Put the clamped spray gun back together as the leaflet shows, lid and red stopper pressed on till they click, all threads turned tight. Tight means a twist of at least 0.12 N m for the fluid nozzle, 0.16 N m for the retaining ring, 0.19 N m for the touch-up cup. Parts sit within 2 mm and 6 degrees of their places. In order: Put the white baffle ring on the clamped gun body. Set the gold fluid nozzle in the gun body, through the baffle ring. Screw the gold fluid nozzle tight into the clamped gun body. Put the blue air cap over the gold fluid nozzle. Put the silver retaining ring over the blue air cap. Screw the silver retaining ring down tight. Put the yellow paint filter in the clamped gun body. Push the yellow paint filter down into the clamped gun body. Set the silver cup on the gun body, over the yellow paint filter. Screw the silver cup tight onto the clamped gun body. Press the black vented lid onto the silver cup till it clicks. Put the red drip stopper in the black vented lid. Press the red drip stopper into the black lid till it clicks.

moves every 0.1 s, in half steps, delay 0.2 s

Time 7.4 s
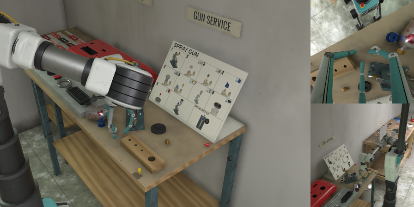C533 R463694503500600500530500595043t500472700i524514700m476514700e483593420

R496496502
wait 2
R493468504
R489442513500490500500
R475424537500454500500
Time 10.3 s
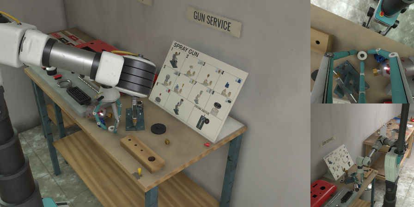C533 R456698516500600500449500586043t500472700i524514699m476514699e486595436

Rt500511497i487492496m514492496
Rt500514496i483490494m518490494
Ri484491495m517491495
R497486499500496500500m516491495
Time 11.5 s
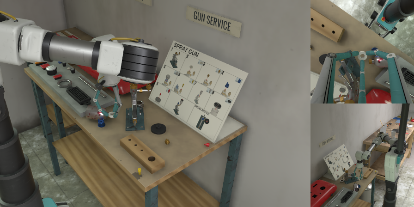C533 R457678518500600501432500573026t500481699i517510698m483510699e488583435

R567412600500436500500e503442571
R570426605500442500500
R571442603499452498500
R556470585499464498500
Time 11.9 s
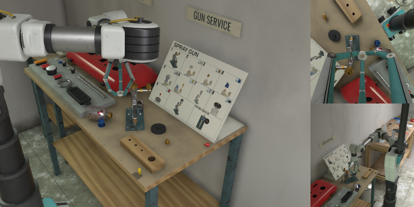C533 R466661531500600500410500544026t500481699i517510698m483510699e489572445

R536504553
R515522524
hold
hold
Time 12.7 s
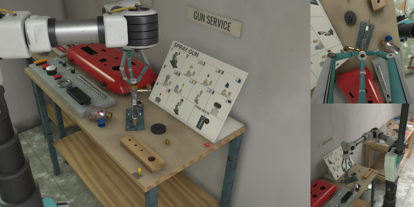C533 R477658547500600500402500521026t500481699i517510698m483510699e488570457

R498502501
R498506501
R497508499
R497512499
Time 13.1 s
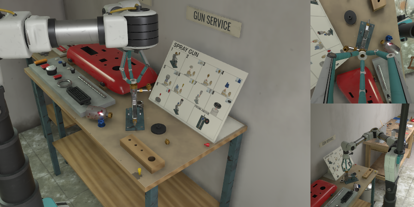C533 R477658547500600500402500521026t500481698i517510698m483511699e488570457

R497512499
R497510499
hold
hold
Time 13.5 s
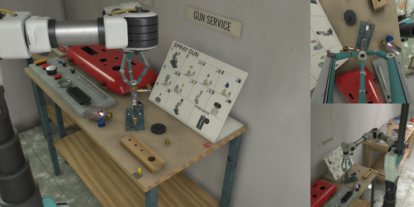C533 R477660547500600500402500521026t500481698i517510698m483511699e488571457

hold
Rt500508498i488493496m512492496
Rt500503499i496498499m504497499
Rt500499500i501500500m500501500
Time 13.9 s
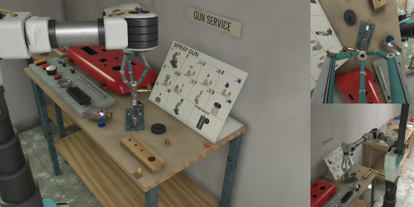C533 R477661547500600500402500521026t500481698i517510698m483511699e488572457

Rt500499500i501501500m499501500
Rt500499500i502501500m499501500
Rt500498500i502501500m498501500
Rt500496500i503502500m497502500
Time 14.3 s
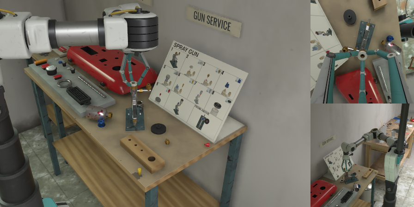C533 R477661547500600500402500521030t500479698i519511699m481512699e488572457

Rm497502500
Rt500497500i503501500m497501500
Rt500497501i502501501
Rm498500501
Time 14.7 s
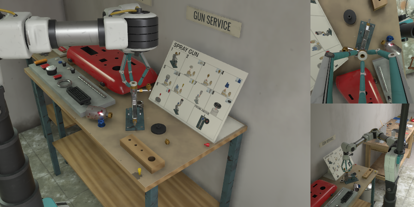C533 R477661547500600500402500521039t500475698i522513699m478514699e488572457

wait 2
R498468501502506499500
R500442496503518501500
R516432471508540502500e505470438
R534448438514564504500e505478397
R553492406518586508500
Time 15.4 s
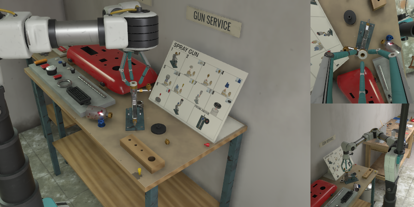C533 R478658547500600501403500524043t500472699i524514700m476514700e488570456

R565532386520598512500
R569566377520606516500
R571580376520606519500
R571586376518600520500
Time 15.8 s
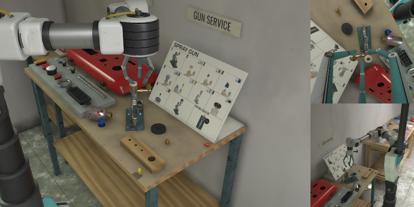C533 R485654535499600510421493561043t500472699i524514700m476514700e489569437

R570588379516590521500e455534369
R569588382513566516500e456524392
R569588384508542510500e461514412
R566588388
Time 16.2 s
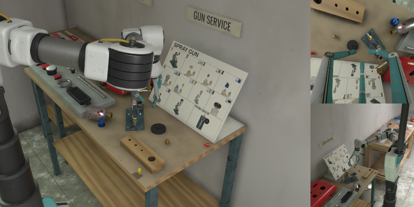C533 R497668516496598522467478592043t500472699i524514700m476514700e483577412

R562584397
R546574422500502500500
R529560450
R512538473
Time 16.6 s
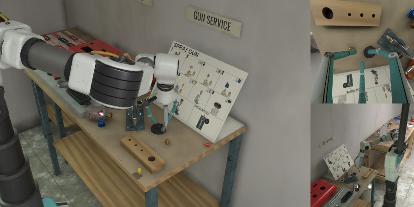C533 R508682498496597526486474596043t500472699i524514700m476514700e477580400

hold
hold
R498498501
hold
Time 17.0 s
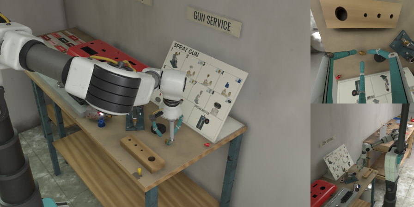C533 R512691491496597526486474596043t500472699i524514700m476514700e476581398

hold
Rt500508501i497499500m503498500
Rt500516496
Rt500516496i498499500
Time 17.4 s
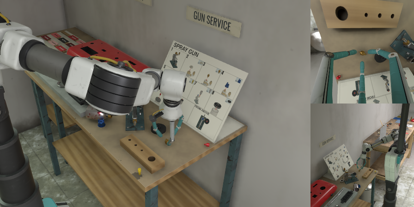C533 R513691491496597526486474596042t500473700i524514700m476514700e476581398

Rt500516495
Rt500515494
Rt500515494
Rt500515493
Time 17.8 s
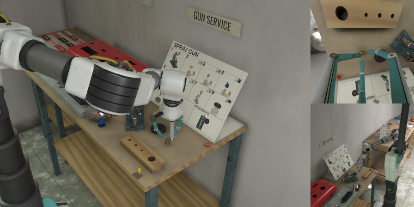C533 R513691491496597526486474596024t500494695i521513700m479512700e476581398

Rt500514492
Rt500514492
Rt500513491
Rt500513491
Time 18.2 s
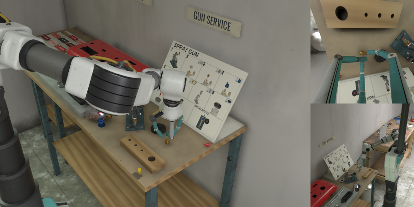C533 R513691491496597526486474596030t500515684i521513700m479512700e476581398

Rt500512490
Rt500512490
Rt500511490
R497504499t500510491
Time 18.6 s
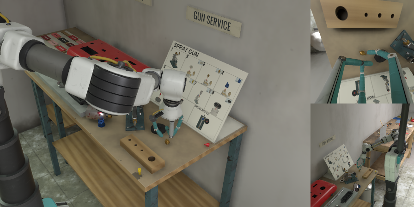C533 R513691491496597526486474596041t500532672i521513700m479512700e476581398

R497514499t500509493
R497526499t500508494
R498532501t500508494
R499532498t500507495
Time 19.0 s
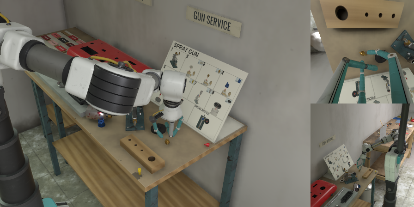C533 R513692491496597526486474596050t500545661i521513700m479512700e477582399

R498526501
R498516501t500502498
hold
R497502499
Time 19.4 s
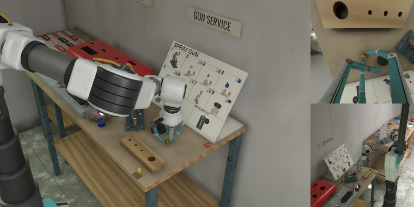C533 R513697491496597526486474596056t500553655i521513700m479512700e477584400

hold
hold
hold
Ri492495500m509495500
hold
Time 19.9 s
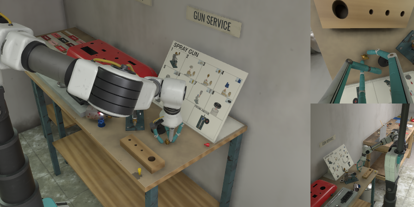C533 R513698491496597526486474596056t500554654i521513700m479512700e477584401

Ri492495500m508496500
Ri495497500m509495499
Ri492496499m511494498
Ri489496498m512493496
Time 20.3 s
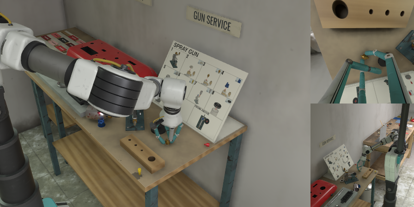C533 R513698491496597526486474596046t500554654i515508700m485508701e477584401

Ri486496496m513494495
Ri484496495m513497495
Ri484497495m514501495
Ri484498495m513505496
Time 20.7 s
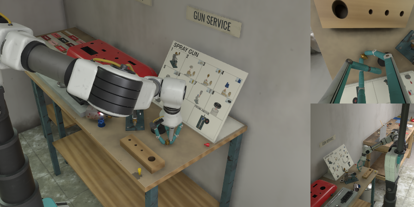C533 R513698491496597526486474596042t500554654i514507701m488503699e477584401

Ri484497495m512506497
Rm512506497
hold
hold
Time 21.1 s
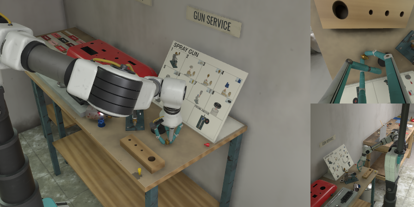C533 R513698491496597526486474596043t500554654i514508701m488508699e477584401

R493476508504490495500
R485454518509476488500
R468430541521450472500
R450422558529426457500
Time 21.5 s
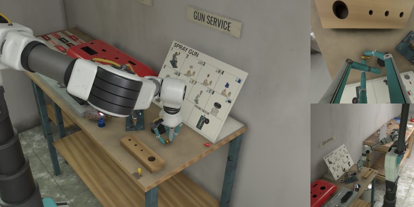C533 R513697492496596527484473595044t500554654i513506700m488513699e477584400

R440422570534408442500
R438428573536400432500
R441434571534400424500
R442438569531402419500
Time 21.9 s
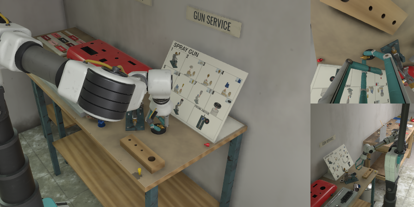C533 R506685501505591541442469575044t500554654i512504700m488514699e473582394

R445440565527408412500
R445442565524412407500
R445446562521420406500
R444448561518428405500
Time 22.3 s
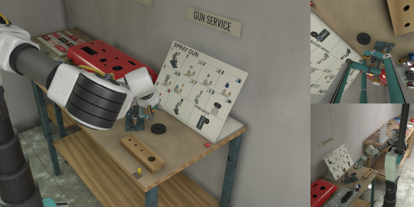C533 R499674514517577561404498529044t500554654i512504700m488515700e469582387

R444450561516434402500e493530499
R445448565514438396500e498536508
R443444570510442389500
R439440580509448383500
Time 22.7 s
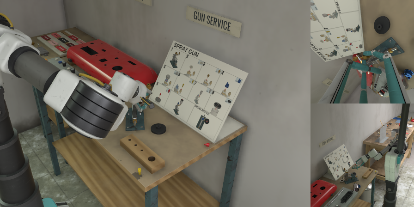C533 R492665524526559576413548492044t500554654i512504700m488515700e467587386

R434438587508456386500
R430440593505466394500
R442460580504478420500
R459494555
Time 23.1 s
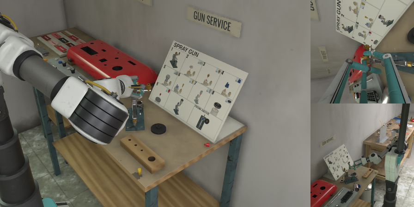C533 R483655537533537587463590476044t500554654i511504700m488516700e469594391

R480516525503494480500
hold
hold
hold
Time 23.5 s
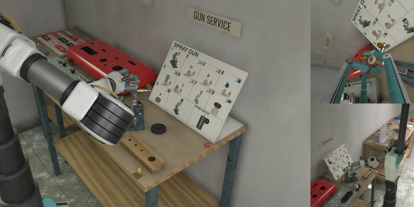C533 R477653546535526590490596476044t500554654i511503700m488516700e472603400

hold
Ri495501498m498492500
Ri504502500m498488499
Ri506503500m501486498
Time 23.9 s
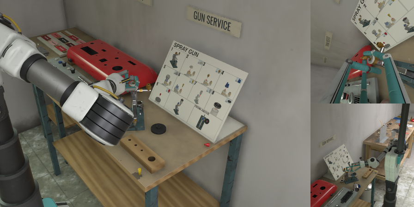C533 R477654546535526590491597476044t500554654i511503700m488515700e471604400

Ri507503501m505486498
Ri502501500m504496499
Ri498501500m501505501
Ri496500500m499509501
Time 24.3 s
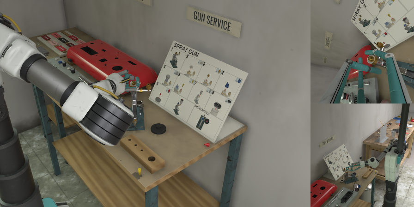C533 R477654546535526590491597476044t500554654i517507700m488498698e471603400

Ri497500500m498507501
R496498502i498500500
Ri499501500
hold
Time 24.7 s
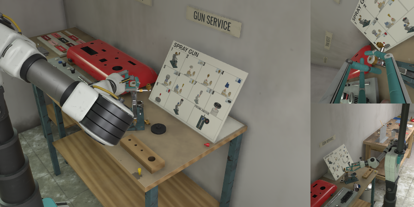C533 R477654546535526590491597476043t500554654i514507700m487507699e471603400

hold
hold
R504490486500510530500
R512486475504522562500
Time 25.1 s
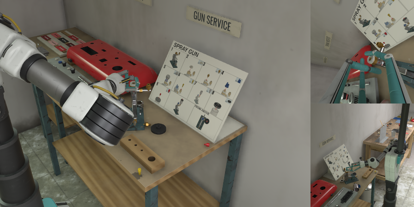C533 R477654546535526590491597476043t500554654i513508700m487507699e471604400

R517488465507536595500e494458464
R516498464507546612500
R516506466509556619500
R515512469508564621500
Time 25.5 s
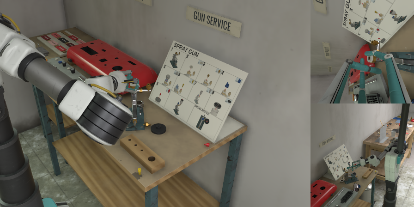C533 R479653542535536587456588481043t500554654i513508700m487507699e471600397

R511514471507572620500
R512514473505580616500
R511514474504586610500
R510516476504590605500
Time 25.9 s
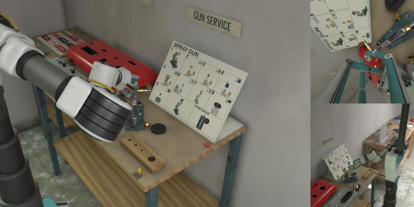C533 R482656536533555577409540510043t500554654i513508700m487507699e471596395

R509516479503596601500e516492521
R509518479500602596500
R508518482498606591500
R509520484496612584500
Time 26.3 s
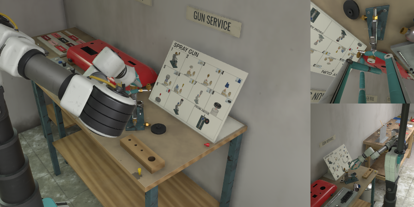C533 R484660531529573562419484557043t500554654i513508700m487507699e473595397

R507522484495616578500
R508524486494620572500e521512550
R508526486493624566500
R509528488489628559500
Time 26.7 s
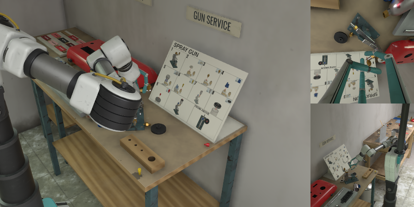C533 R486665527524587544481460590043t500554654i513508700m487507699e476597404

R509530491488630552500
R507536492484632545500
R506542494482634537500
R506546494480630529500e506536572
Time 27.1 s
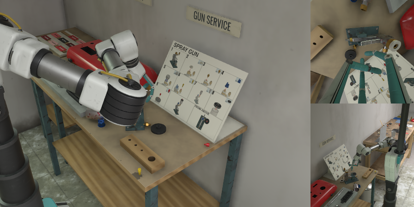C533 R488671524517596524556471578043t500554654i513508700m487507699e479600415

R505548497483604519500
R503548496488572511500
R498536496493540504500
hold
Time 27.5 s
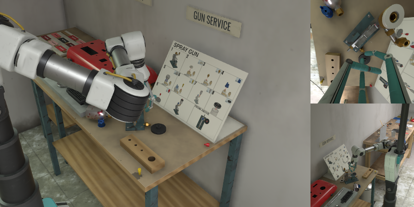C533 R489679522510599504596490526043t500554654i513508700m487507699e480606427

hold
hold
hold
Ri508504500m492505500
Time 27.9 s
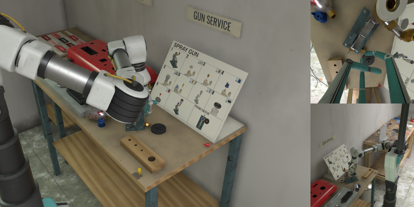C533 R489683521509600501599491514043t500554654i513508700m487507699e480609429

hold
hold
hold
hold
hold
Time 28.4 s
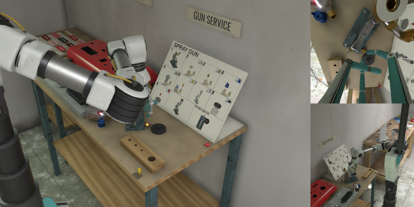C533 R489683521509600501599491515055t500554654i521512700m480512699e480609429

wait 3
R498520501
R499544503
R498564501
R498568501
R498558501
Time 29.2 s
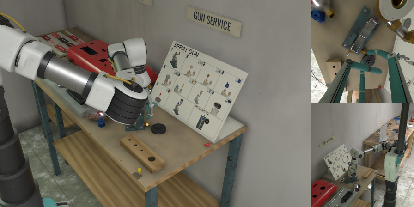C533 R489687522509600501599491515055t500554654i521512700m479512699e479610430

R498546501
R496528500
hold
hold
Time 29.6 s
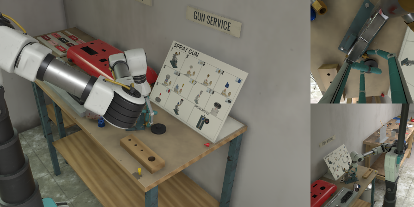C533 R489696522509600501599491515055t500554654i521512700m479512699e477614430

hold
hold
R498498501i492496500m507495500
hold
hold
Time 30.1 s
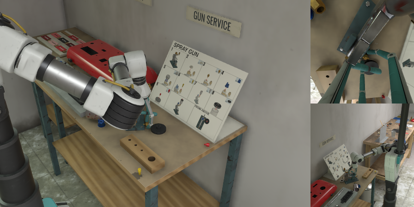C533 R489697522509600501599491515055t500554654i521512700m479512699e477615430

Rm503499500
Ri497498499m505499500
Ri495498498m507498499
Ri494497498m508498499
Ri493497498m509498498
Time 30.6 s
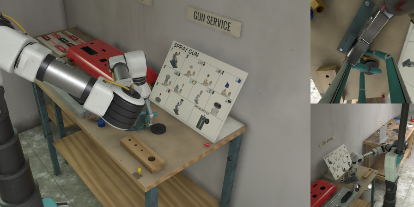C533 R489697522509600501599491515046t500554654i515508700m485508700e477615430

Ri492498498m509498497
Ri491498497m509498496
hold
hold
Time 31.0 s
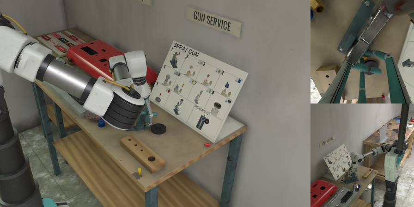C533 R489697522509600501599491515045t500554654i515507700m486508700e477615430

hold
R497492499
R497486499
R497478499
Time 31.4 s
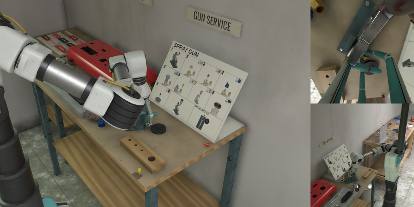C533 R489698522509600501599491515044t500554654i514507699m486508699e477615430

R498474501
R498478501
hold
hold
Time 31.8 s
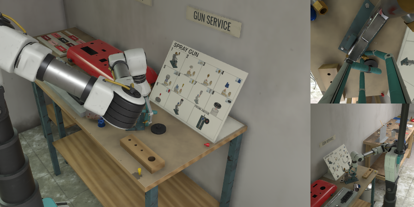C533 R489695522509600501598491515044t500554654i514507699m486507699e477614430

hold
hold
R498468492
R498438483502494499500e511466474
R497410479505472497500e513448454
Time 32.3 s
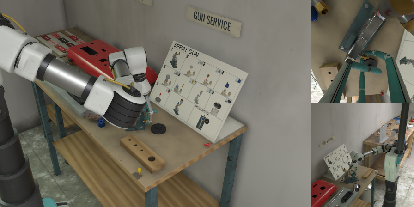C533 R489694522509600501599491515044t500554654i514507699m486507699e478614430

R496402477510444492500
R492410482514410483500
R491424487516386475500
R489436492517372465500
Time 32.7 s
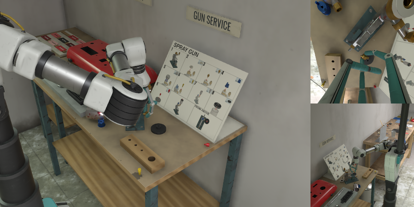C533 R489680519511599506594488532044t500554654i514507699m486507699e479607424

R487444498516366459500
R486450503514366451500
R485456506510368444500e476456420
R483460511508372436500e475460427
